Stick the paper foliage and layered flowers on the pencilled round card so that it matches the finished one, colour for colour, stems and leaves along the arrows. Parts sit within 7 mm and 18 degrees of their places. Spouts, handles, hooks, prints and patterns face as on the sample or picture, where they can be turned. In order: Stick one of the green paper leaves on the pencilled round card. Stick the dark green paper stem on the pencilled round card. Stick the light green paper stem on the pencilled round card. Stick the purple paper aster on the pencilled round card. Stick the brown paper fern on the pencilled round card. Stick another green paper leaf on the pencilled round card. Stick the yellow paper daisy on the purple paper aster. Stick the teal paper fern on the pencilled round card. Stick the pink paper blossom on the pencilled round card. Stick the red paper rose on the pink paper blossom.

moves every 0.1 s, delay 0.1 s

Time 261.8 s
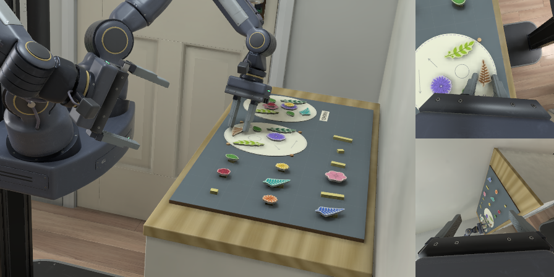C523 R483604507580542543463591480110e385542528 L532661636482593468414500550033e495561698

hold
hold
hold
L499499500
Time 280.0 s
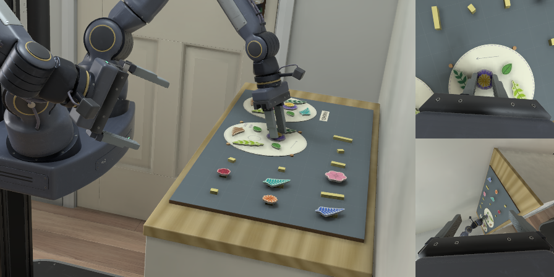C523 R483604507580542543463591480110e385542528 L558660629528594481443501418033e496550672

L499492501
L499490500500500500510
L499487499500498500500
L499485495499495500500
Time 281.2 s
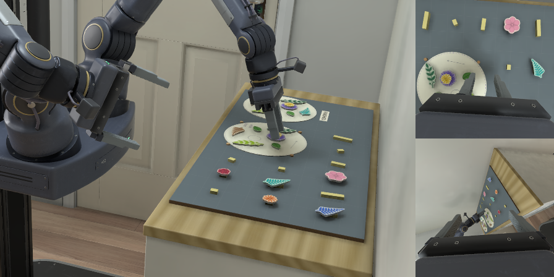C523 R483604507580542543463591480110e385542528 L553648597533594492477501403043e490545645

L489501446499484500500
L489503446499485499500
L489506448499485499500
L490508452500485500500
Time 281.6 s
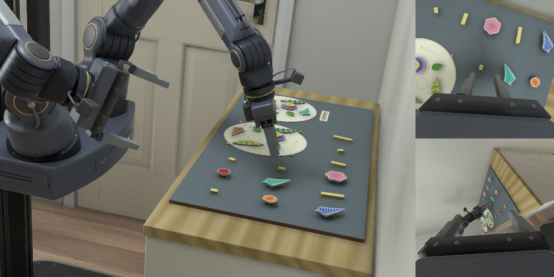C523 R483604507580542543463591480110e385542528 L548649574534594500499500400043e487550625

L492509461500486500500
L493508471500487500500
L496506484499491499500
L498504493499495499500
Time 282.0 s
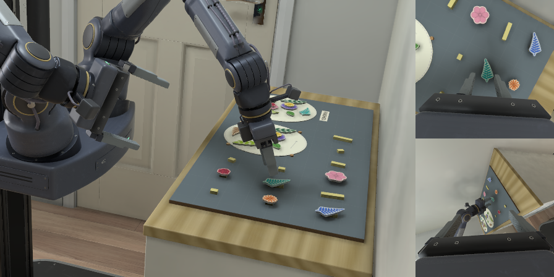C523 R483604507580542543463591480110e385542528 L546653561534594506517500401043e486557612

hold
hold
hold
L500500502
hold
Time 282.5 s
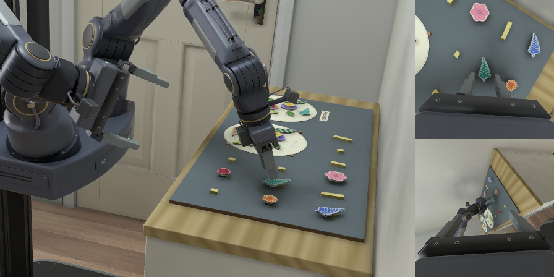C523 R483604507580542543463591480110e385542528 L546654561534594506518500402043e486558611

hold
L499499501
hold
L500500501
L502505501
L504511501500500501500
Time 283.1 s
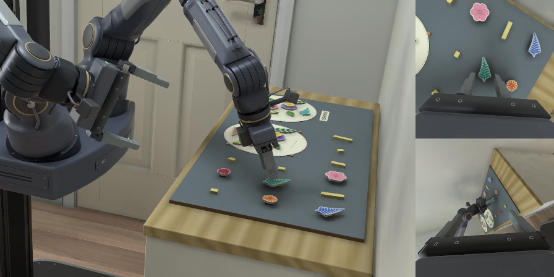C523 R483604507580542543463591480110e385542528 L546655561534594506518500402043e486559611

L505513501
L504511502
L503508502
L501505502
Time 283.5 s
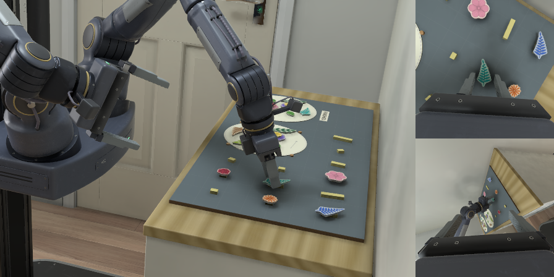C523 R483604507580542543463591480110e385542528 L548660561533594506518500402043e488561609

hold
hold
L500499501500500500489
hold
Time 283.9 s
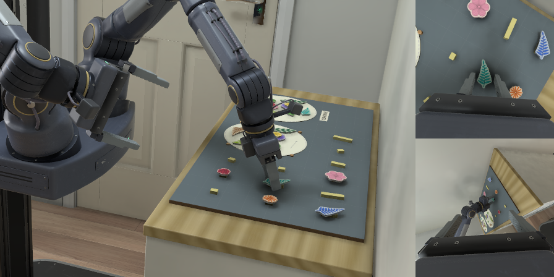C523 R483604507580542543463591480110e385542528 L548660561533594506518500402043e488562609

hold
hold
hold
hold
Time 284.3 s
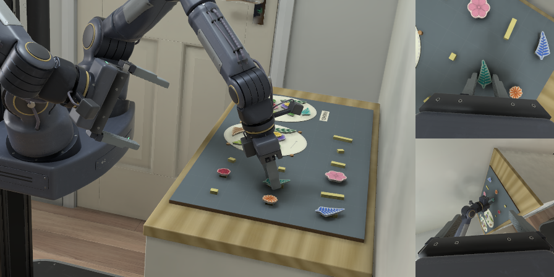C523 R483604507580542543463591480110e385542528 L549660561533594506518500402034e488562609

hold
L498500503
L498500505
L498499508
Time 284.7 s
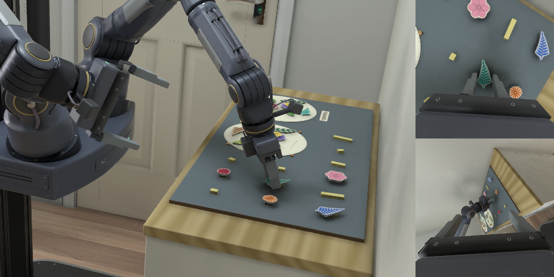C523 R483604507580542543463591480110e385542528 L549660561534594506518500402034e488561610

L497497509
L498493507
L499491506
L500492504
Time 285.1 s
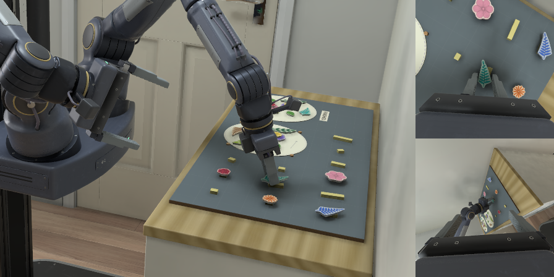C523 R483604507580542543463591480110e385542528 L548657564533594506518500402033e488559611

hold
L499498501
hold
hold
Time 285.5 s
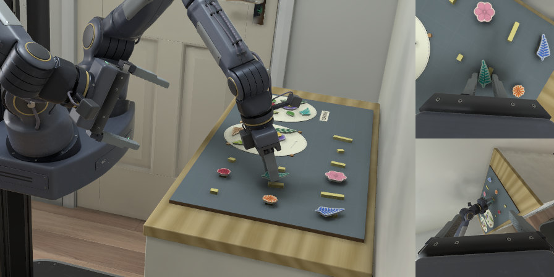C523 R483604507580542543463591480110e385542528 L548657564533594506518500402033e487559612

hold
L500494503500497499500
L502488507500494499500
L505485517499488500500
L510487529500483500500
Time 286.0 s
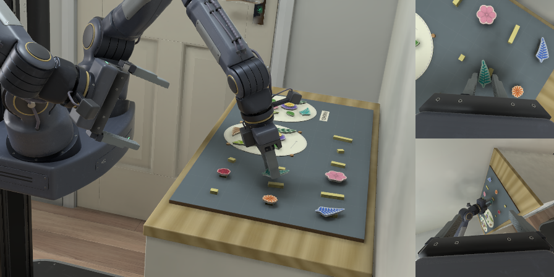C523 R483604507580542543463591480110e385542528 L549653567533594509526500403033e486557613

L514489542500481500500
L517491549500481500500
L518493553500480500500e509493521
L518496553500480500500
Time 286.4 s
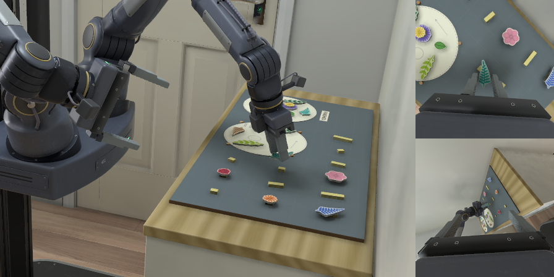C523 R483604507580542543463591480110e385542528 L555650585530594517551500414033e488554620

L519499554500480500500
L519502553500481500500
L518506552500480500500
L516509548500481500500
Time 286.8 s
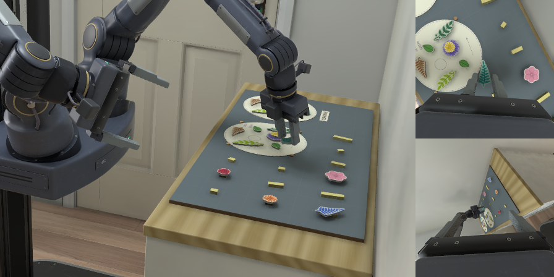C523 R483604507580542543463591480110e385542528 L563651606524594525573500432033e493553627

L513510541500481500500
L509510530500483500500
L505508519500488500500
L502505510500493500500
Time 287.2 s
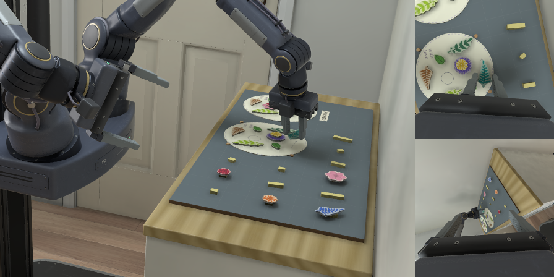C523 R483604507580542543463591480110e385542528 L567655619517594529586500450033e497556629

hold
L500501501
hold
hold
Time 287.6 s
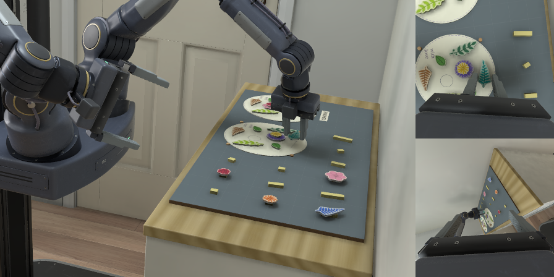C523 R483604507580542543463591480110e385542528 L567656620516594530588500453033e498557628

hold
L499506501
L499511501500501500500
L499513501
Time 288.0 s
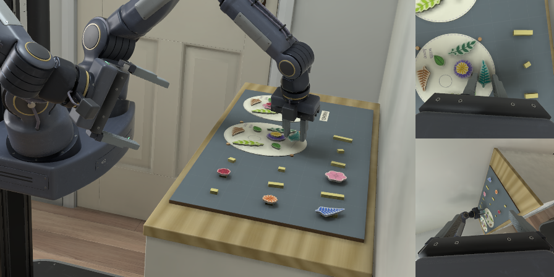C523 R483604507580542543463591480110e385542528 L567659620516594530588500452033e498558628

L499509500
L500506501
L500503501
hold
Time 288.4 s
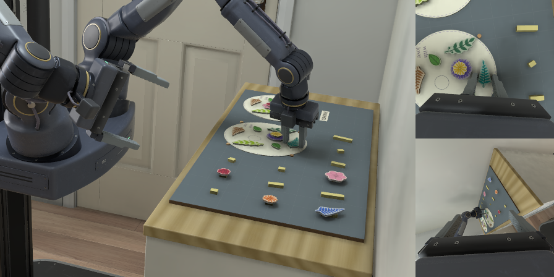C523 R483604507580542543463591480110e385542528 L567661620516594530588500452033e499559627

L499501501500500499505
hold
L499501501500500500500
L500500501
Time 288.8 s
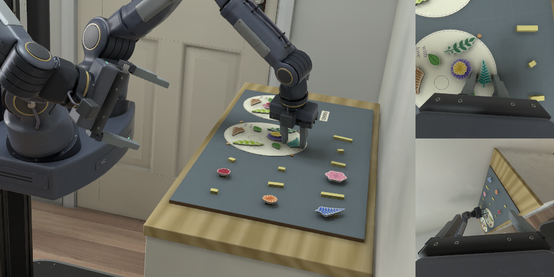C523 R483604507580542543463591480110e385542528 L567661620517594530588500452038e499559627

hold
hold
hold
L499497501
L499495501
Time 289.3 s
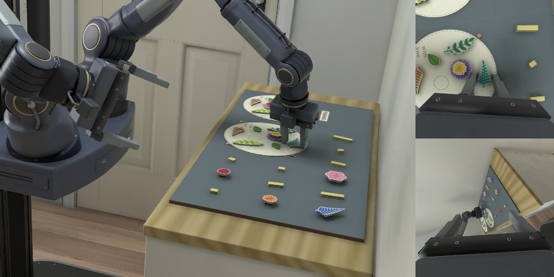C523 R483604507580542543463591480110e385542528 L567661620517594530588500452038e499559627

L499493501
L499490501500500500521
L501487499500502500500
L502485495500505500500
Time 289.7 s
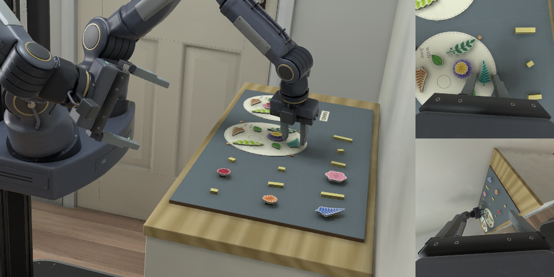C523 R483604507580542543463591480110e385542528 L567657620517594530587500451038e498558628

L506485485500510500500
L510486473500514499500
L515488460500516499500
L517491453501516500500
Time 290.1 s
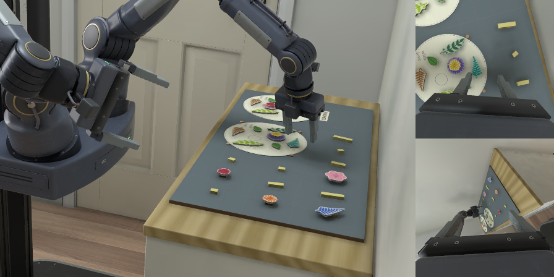C523 R483604507580542543463591480110e385542528 L571652609522594527577500437059e498558626

L518494449501516500500
L519498448500516499500
L519502449500516499500
L518505451500516499500
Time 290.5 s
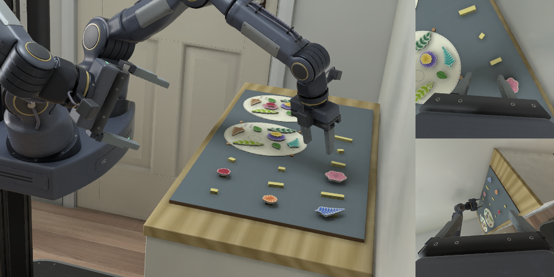C523 R483604507580542543463591480110e385542528 L580651588528593522561500421059e502570617

L514506460500515499500
L511505470500514499500
L507504483499511499500
L503503492499506499500
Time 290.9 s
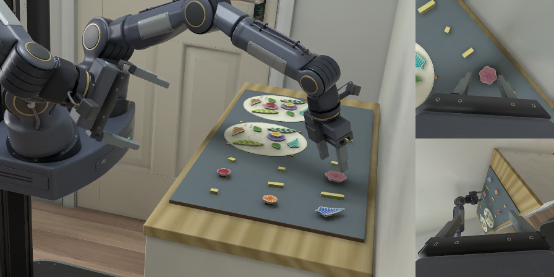C523 R483604507580542543463591480110e385542528 L585653574533593516544500410059e505580612

hold
hold
L500499501500500500500
hold
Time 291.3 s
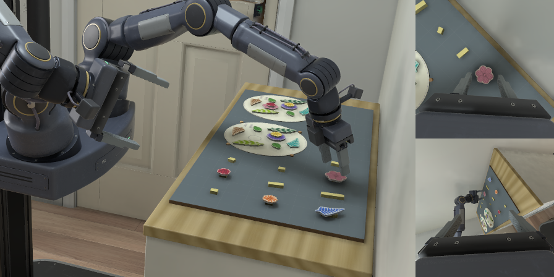C523 R483604507580542543463591480110e385542528 L585654574533593516543500410059e505581611

hold
hold
L501505503
L504512503
L505515504
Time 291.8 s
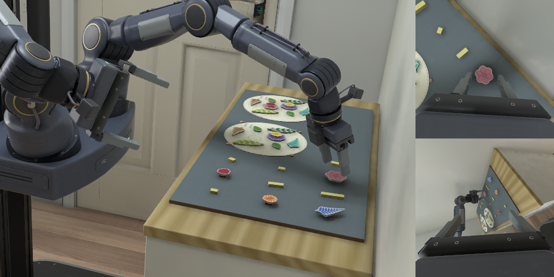C523 R483604507580542543463591480110e385542528 L585655574533593516543500410059e506582611

L504511503
L502507503
L501505502
hold
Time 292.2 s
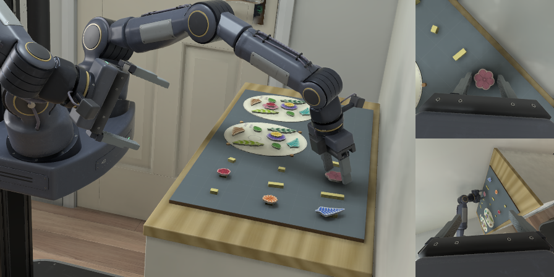C523 R483604507580542543463591480110e385542528 L587660575533593516543500410059e507585611

hold
hold
L499499501500500500488
hold
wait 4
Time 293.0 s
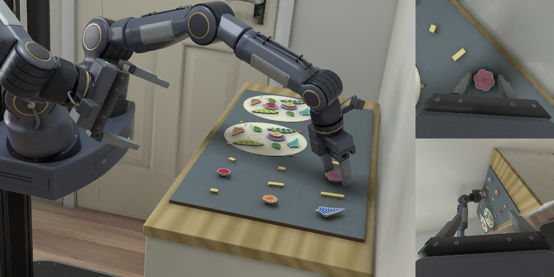C523 R483604507580542543463591480110e385542528 L587660575533593516543500410058e507585611

hold
hold
L499500502
L498500505
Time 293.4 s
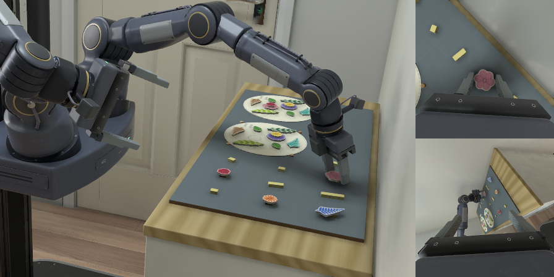C523 R483604507580542543463591480110e385542528 L587660575533593516543500410049e507585611

L497500508
L495499511
L496494509
L497489507
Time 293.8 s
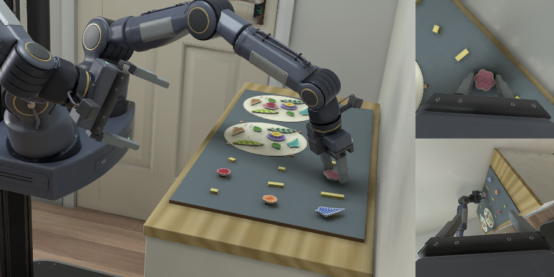C523 R483604507580542543463591480110e385542528 L586660578533593516543500410047e506581613

L498488505
hold
hold
hold
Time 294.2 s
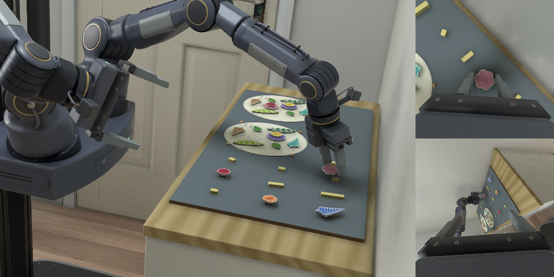C523 R483604507580542543463591480110e385542528 L585657579533593516543500410047e505578614

L498493503
L496487505
L490484513
L483486521
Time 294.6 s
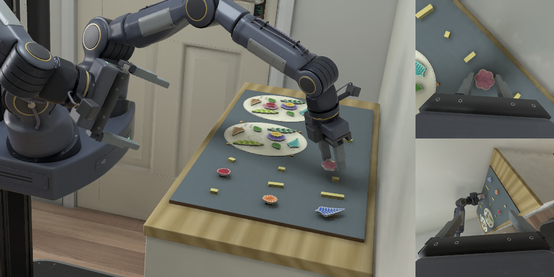C523 R483604507580542543463591480110e385542528 L584653581533593516543500410047e504574616

L475487531
L470490537500501500500
L468493540
L467495540
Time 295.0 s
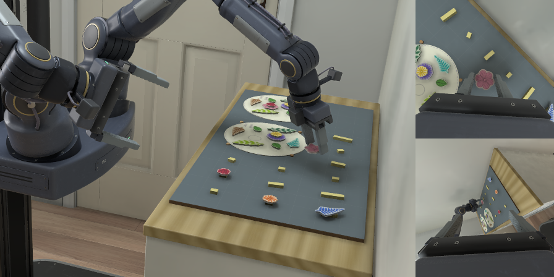C523 R483604507580542543463591480110e385542528 L573649595534593516542500409047e496557625

L467497539
L467499541
L467502540
L467504540
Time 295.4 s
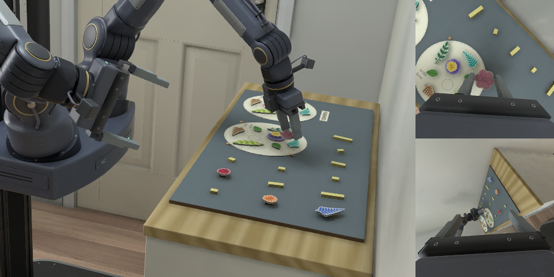C523 R483604507580542543463591480110e385542528 L559649610534593515542500409047e487546634

L468507539
L470510537500501501500
L475511530
L481511524
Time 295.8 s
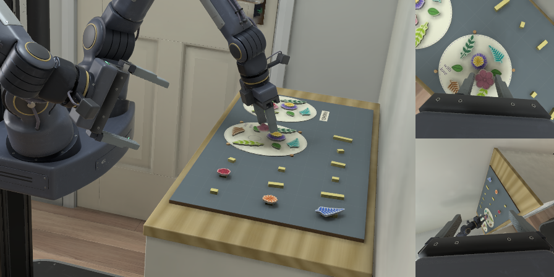C523 R483604507580542543463591480110e385542528 L546653626533593515541500409047e481540641

L489508514
L494506507
hold
L499501501
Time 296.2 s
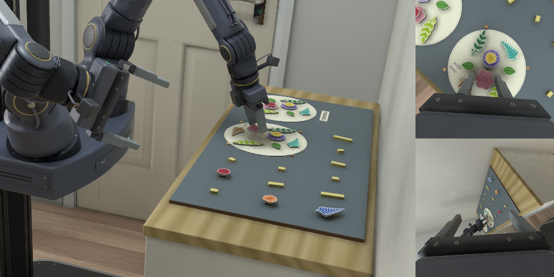C523 R483604507580542543463591480110e385542528 L544655628533593515542500409047e480540641

L500500501
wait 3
L499506501
L500512501
L500513501
